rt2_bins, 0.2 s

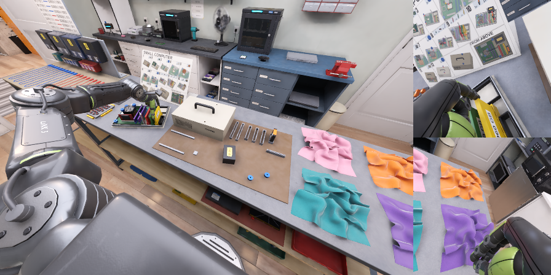R 349 -469 219, 0 0 -100, 82 -57 0, 0, tips 14 43 123, 24 50 125, 6 51 126, -10 41 60, -21 40 55. L 528 603 81, 1 0 -100, -90 -43 -1, 67, tips 15 9 124, 15 -102 125, 6 -45 63, -11 -43 56, -22 -42 51. Base. Head 28 48. Camera 91 38 572, 59 31 -74, 47 -88 0

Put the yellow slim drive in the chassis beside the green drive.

0 128 128 128 128 128 128 255 128 128 128 128 128 128 128 128 128 128 128 128 128 128 128 128 128 125 128 128 128 116 128 128 128 128 128 128 128 128 128 128 128 128 128 128 128 128 128 128 128 128
